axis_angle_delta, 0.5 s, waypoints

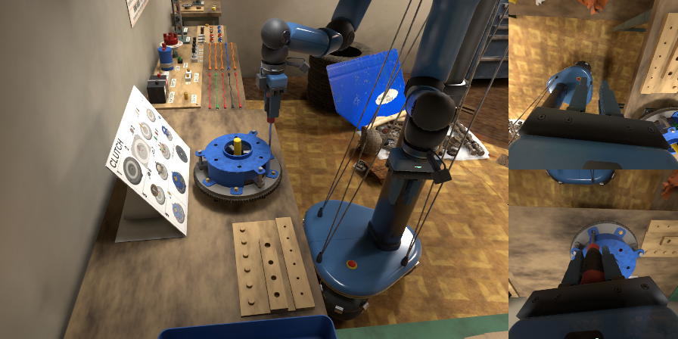R 476 114 243, 0 0 -100, -21 98 0, 33. L 222 472 202, 1 2 -100, 99 -14 1, 24. Base. Camera 625 1011 742, -9 -78 -63, -99 10 1

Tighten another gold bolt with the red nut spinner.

right position: 0.0 0.0 0.0; rotation: 0.00 0.00 -1.00 67.5; gripper: 0.0
left position: 0.0 0.0 0.0
base: 0.0 0.0 0.0
